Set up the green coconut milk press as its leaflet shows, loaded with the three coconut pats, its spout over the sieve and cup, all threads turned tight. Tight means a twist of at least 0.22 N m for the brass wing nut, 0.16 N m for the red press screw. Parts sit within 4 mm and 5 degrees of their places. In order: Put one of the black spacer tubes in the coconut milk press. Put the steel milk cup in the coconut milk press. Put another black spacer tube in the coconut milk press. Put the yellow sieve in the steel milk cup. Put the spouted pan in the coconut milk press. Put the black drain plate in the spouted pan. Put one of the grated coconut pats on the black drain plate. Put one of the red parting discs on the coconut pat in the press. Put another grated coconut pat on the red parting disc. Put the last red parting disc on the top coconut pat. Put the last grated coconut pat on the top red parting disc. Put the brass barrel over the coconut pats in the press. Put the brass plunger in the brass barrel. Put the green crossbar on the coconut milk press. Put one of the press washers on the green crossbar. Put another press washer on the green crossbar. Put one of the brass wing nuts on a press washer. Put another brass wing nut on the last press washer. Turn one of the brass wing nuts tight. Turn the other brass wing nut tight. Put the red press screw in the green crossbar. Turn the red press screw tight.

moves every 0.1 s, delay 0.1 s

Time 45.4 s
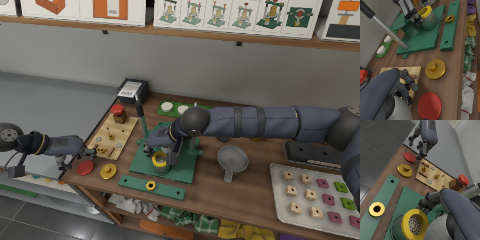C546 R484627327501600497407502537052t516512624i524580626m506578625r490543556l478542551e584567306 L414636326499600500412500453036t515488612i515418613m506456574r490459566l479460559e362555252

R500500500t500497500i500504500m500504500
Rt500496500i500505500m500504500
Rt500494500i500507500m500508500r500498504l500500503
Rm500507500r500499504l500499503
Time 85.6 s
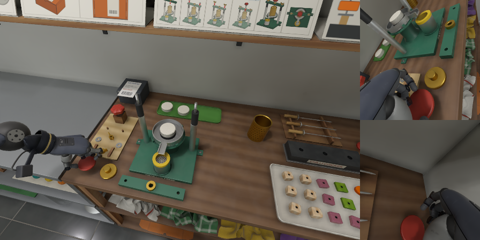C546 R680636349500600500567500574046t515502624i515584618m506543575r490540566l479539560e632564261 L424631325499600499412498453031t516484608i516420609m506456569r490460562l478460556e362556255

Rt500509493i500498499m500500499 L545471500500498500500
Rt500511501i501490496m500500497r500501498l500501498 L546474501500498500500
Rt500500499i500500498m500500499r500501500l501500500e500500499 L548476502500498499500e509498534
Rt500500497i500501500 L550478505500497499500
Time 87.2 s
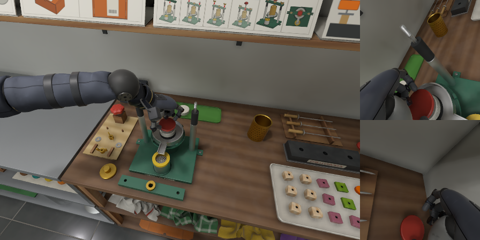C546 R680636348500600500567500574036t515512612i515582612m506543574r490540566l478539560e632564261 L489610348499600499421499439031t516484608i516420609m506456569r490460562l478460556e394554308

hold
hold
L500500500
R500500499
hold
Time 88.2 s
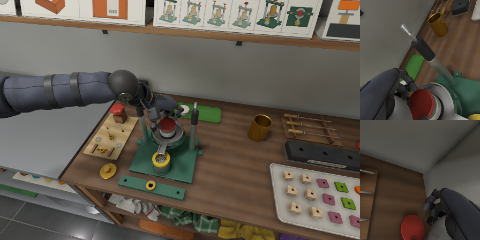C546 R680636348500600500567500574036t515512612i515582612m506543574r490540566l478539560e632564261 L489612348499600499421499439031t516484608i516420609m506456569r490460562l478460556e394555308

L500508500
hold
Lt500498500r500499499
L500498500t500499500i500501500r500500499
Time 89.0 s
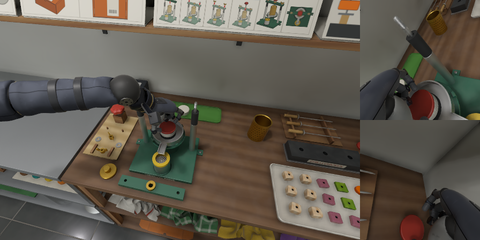C546 R680636348500600500567500574036t515512612i515582612m506543574r490540566l478539560e632564261 L489614348499600499421499439035t515487611i515417613m506456569r490460562l478460556e394556308

Lt500502502m500500504r500500502
L500499500r500500502
L500493500t500501501m500500502r500500502l501500502
L500487500r500500502
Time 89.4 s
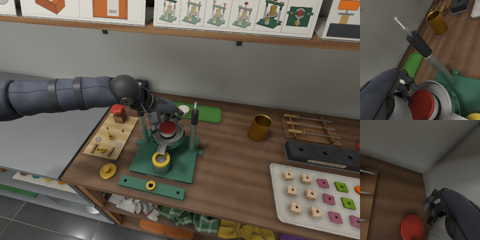C546 R680636348500600500567500574036t515512612i515582612m506543574r490540566l478539560e632564261 L489613348499600499421499439037t515488613i515417614m506456573r490460565l478461558e394556308

L500486499
L499488499
L499493500
hold
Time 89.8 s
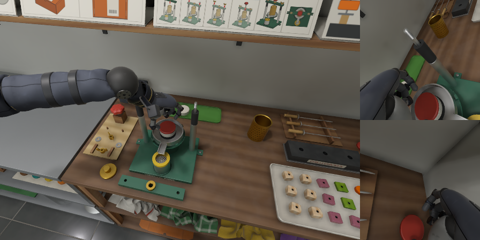C546 R680636348500600500567500574036t515512612i515582612m506543574r490540566l478539560e632564261 L489608348499600499421499439037t515489613i515417614m506456574r490460566l479461559e393554308

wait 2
Lt500501501i501499501m500500501
Lt501505505i502494506m499499512
Lt501513510i503485510m499491532
Lt497518509i504481508m499462546
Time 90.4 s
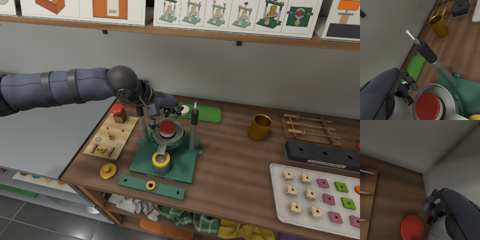C546 R680636348500600500567500574036t515512612i515582612m506543574r490540566l478539560e632564261 L488608348499600499421499439043t515492617i516412619m505457582r490460566l479461559e393554308

Lt500516505i506486504m501441537
Lt502510500i504496501m501448517
Lt501505499i504498500
hold
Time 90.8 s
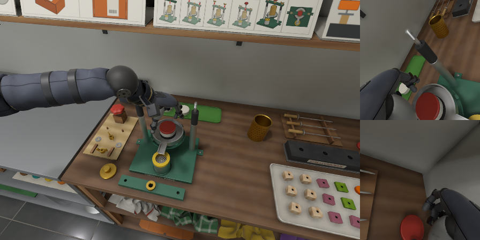C546 R680636348500600500567500574036t515512612i515582612m506543574r490540566l478539560e632564261 L489608348499600499421499439096t516510623i522396625m506398626r490460566l479461559e393554308

Lt499501500
L501499502t500498500i501501500m500501500
L504496511
L507492522t500496501i500504501m500504500e513493509
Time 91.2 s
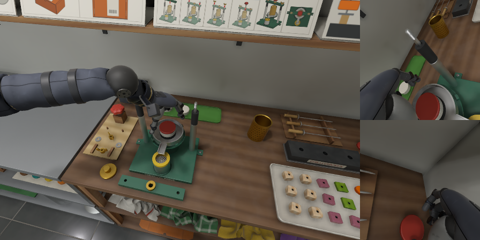C546 R680636348500600500567500574036t515512612i515582612m506543574r490540566l478539560e632564261 L489607349499600499421499439096t515512623i524395624m506395625r490460566l479461559e394553309

L507493532
L505497538t500495501i500504500m500505500
L500504540t500494502i500504501m500503501
L494509539t500497500i500503500m500504500
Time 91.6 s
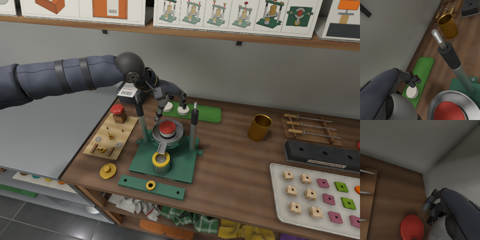C546 R680636348500600500567500574036t515512612i515582612m506543574r490540566l478539560e632564261 L491605363499600499421499439092t515507624i524400625m506400625r490460566l479461559e401553314

L491515537t500498500i500503500m500503500
L490518536i500504500m500505500
L491521535t500497499i500503500e513509506
L492522534t500495500i500503500m500503500e515511506
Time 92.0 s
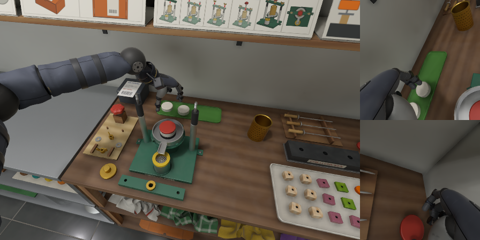C546 R680636348500600500567500574036t515512612i515582612m506543574r490540566l478539560e632564261 L488612379499600499421499439084t515504625i524404625m506404625r490460566l479461559e407558317

L492523533t500484501i500508501m500508500r500500498l500500498e518514507
L493525532t500495500i500505500m500505500r500501500l500501500
L494526532t500499500i500500499m500501500r500500501
L495525531t500495500i500503500m500504500r500500499l500500499
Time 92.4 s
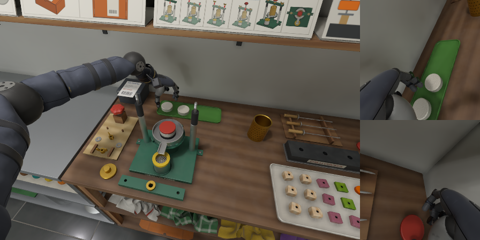C546 R680636348500600500567500574036t515512612i515582612m506543574r490540566l478539560e632564261 L485623394499600499421499439067t515493625i524411626m506411625r490460565l479461559e417565320

L497522525t500500499i500502500m501502500r500499500l500500501
L498517518t500494500i500504501m500504500l500499500
L498509509t500503500i500501500m501500500r500500501l500500501
L499502503t500502500
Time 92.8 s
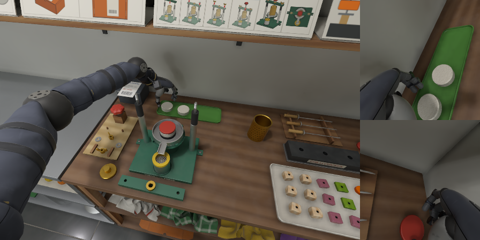C546 R680636348500600500567500574036t515512612i515582612m506543574r490540566l478539560e632564260 L483632403500600499421499439062t515491625i524413626m506413625r490459566l478461559e427570322

Lm500499500
hold
L500501500
L500508500501500499500
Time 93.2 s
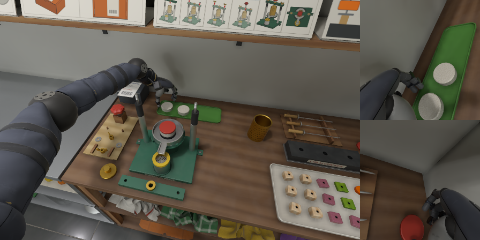C546 R680636348500600500567500574036t515512612i515582612m506543574r490540566l478539560e632564261 L483632404499600500421499439065t515493625i524413626m506413625r490460566l478461559e427571322

L501514500
L501516500
L502513500
L500509500
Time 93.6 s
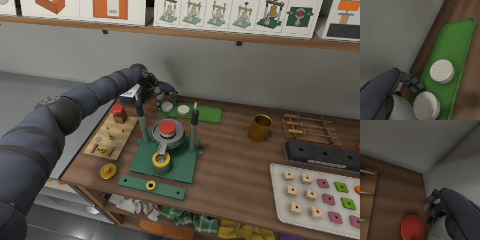C546 R680636348500600500567500574036t515512612i515582612m506543574r490540566l478539560e632564260 L484638404500600500421500439066t515493625i524413626m506413625r490460566l478461559e429574322

hold
hold
Lt500496500i500503500m500504500
Lt500495500i500504500m500505500
Lm500505500
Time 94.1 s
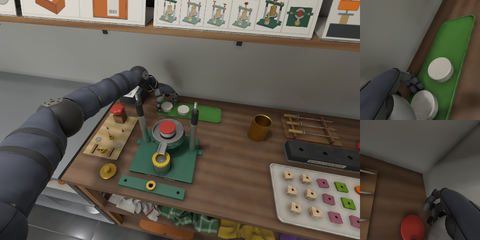C546 R680636348500600500567500574036t515512612i515582612m506543574r490540566l478539560e632564261 L484639404500600500421500439060t515491625i524416626m506416625r490460566l478461559e429575322

Lt500496500i500504500m500505500
Lt500496500i500504500m500505500
Lt500496500i500504500m500505500
Lt500496500i500505500m500502500
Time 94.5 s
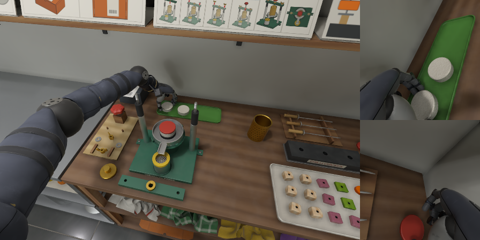C546 R680636348500600500567500574036t515512612i515582612m506543574r490540566l478539560e632564261 L484639404500600500421500439052t515487625i523420626m506421625r490460566l478461559e429575322

Lt500501500i500505500m500499500
Lt500499500i500501500m500501500
Lt500494499i500502499m500503499r500500499l501500499
Li500501499r500500497l501500497
